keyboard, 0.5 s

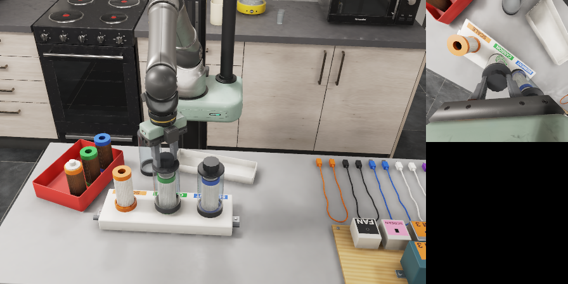R -107 696 871, 0 100 0, 78 0 62, 41. Base. Camera 911, 1 59 81, 100 -2 0

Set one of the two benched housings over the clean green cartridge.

> f1 e60 x10
